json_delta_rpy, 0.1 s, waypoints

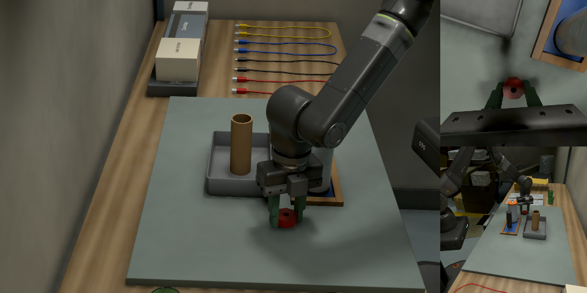R 575 148 36, 0 0 -100, -100 -9 0, 38. Camera 913 1024 755, -20 -83 -52, -97 23 1

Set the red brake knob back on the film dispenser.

{"arm": {"position": {"x": -12.0, "y": -7.4, "z": 90.0}, "rotation": {"roll": 0.0, "pitch": -0.2, "yaw": 25.4}, "grip": 0.25}}
